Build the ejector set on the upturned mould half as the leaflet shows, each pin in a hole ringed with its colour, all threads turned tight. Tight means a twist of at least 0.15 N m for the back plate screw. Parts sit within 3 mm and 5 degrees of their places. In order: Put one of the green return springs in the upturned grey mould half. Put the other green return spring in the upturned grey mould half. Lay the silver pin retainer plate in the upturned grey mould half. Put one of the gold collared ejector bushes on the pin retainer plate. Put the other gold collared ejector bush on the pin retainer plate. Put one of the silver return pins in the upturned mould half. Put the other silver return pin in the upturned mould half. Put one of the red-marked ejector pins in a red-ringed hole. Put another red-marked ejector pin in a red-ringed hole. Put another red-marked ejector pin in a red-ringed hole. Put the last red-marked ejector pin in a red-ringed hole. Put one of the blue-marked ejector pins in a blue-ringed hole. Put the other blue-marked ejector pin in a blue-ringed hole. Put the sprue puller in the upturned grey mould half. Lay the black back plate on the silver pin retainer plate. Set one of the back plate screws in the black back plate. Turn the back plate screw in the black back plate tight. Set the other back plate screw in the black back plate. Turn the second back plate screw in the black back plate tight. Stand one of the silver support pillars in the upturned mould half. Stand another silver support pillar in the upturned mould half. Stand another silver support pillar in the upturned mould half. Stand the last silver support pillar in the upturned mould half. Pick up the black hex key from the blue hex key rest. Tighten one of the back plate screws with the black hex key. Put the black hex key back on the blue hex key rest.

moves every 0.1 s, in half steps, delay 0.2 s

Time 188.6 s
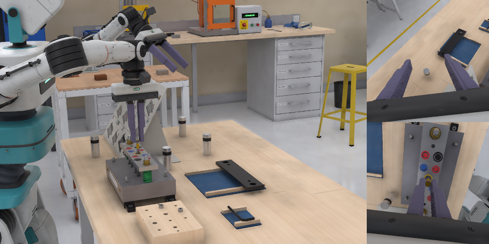C515 R463621638500600500405500468013e430546571 L496579719568564464453500412072e408568796

R500524500
R500512500
hold
hold
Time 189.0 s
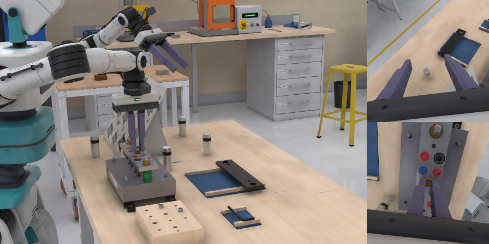C515 R462628638500600500405500468013e432549571 L496579719568564464453500412072e408568796

R500500500500500500510
hold
hold
hold
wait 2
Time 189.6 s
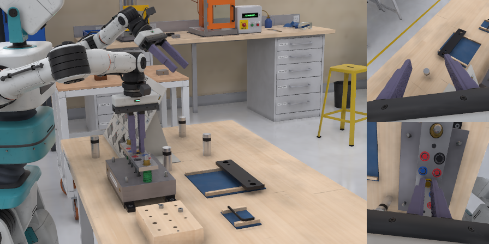C515 R462628638501600500405501468021e432549571 L496579719568564464453500412072e408568796

R500496500
R500478500e494484500
R500456500e490474502
R500440500
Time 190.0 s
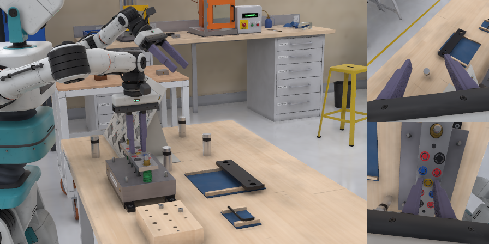C515 R462627638500600500405500468023e432549570 L496579719568564464453500412072e408568796

R500434500
R500432500
R500432500
R500434500
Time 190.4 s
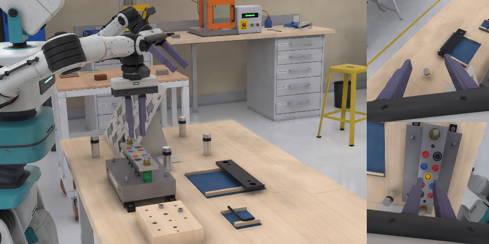C515 R463612638501600500405501468023e429542571 L496579719568564464453500412072e408568796

R500434500
R500432500e490470510
R500434500e490470512
R500446500e492478510
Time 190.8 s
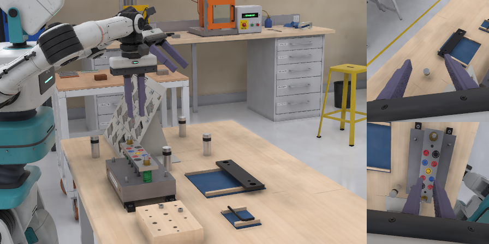C515 R463599638501600500405501468023e427538572 L496579719568564464453500412072e408568796

R500462500e494486508
R500480500
hold
hold
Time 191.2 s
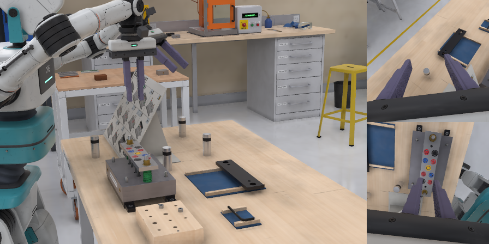C515 R462588638501600500405501468023e425533574 L496579719568564464453500412072e408568796

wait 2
B500500501
B500500507
B500500520
R500500502 L500500502 B500500534
